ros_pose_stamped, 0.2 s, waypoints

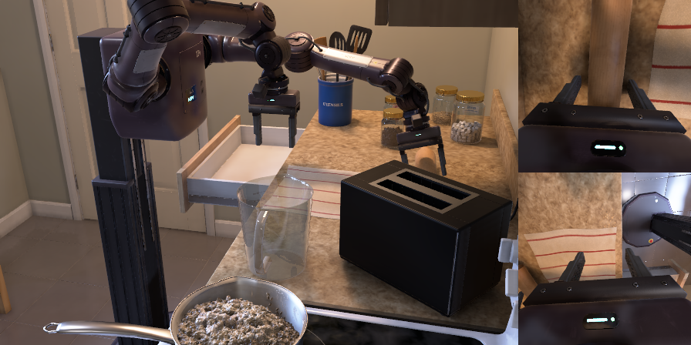R 389 -143 1097, 0 0 -100, -100 3 0, 70. L 743 80 944, 24 -32 -92, -97 0 -26, 80. Base. Camera 695 -1361 1559, -25 88 -40, 96 26 -4
right_pose: {position: {x: 0.3890, y: -0.1426, z: 1.0970}, orientation: {x: -0.696, y: 0.718, z: 0.001, w: 0.001}}
right_gripper: {position: 0.0700}
left_pose: {position: {x: 0.7432, y: 0.0803, z: 0.9437}, orientation: {x: 0.679, y: -0.705, z: 0.204, w: 0.022}}
left_gripper: {position: 0.0800}
base: {forward: 0.0000, left: 0.0000, turn_left: 0.000}

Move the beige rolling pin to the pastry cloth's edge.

right_pose: {position: {x: 0.3887, y: -0.1419, z: 1.0971}, orientation: {x: -0.696, y: 0.718, z: 0.001, w: 0.001}}
left_pose: {position: {x: 0.7438, y: 0.0809, z: 0.9437}, orientation: {x: 0.679, y: -0.705, z: 0.204, w: 0.022}}
left_gripper: {position: 0.0400}
